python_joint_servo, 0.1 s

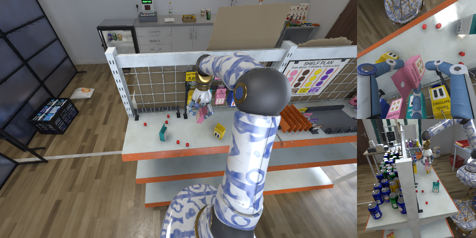R joints 18 24 21 90 -9 71 -28, 520 -24 168, -7 -1 -100, 84 54 -6, 52, tips 0 -37 140, 25 14 140, -31 19 139. Torso joints 558. Base. Camera 19 142 681, 68 -8 -73, -11 -99 0
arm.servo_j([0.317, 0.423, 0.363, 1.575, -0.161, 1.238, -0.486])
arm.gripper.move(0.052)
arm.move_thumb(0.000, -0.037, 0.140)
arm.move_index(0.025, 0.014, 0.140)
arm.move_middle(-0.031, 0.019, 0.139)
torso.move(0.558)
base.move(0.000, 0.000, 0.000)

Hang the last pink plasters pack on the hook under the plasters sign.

arm.servo_j([0.403, 0.361, 0.406, 1.635, -0.212, 1.176, -0.843])
arm.gripper.move(0.037)
arm.move_thumb(0.000, -0.030, 0.138)
arm.move_middle(-0.026, 0.011, 0.136)
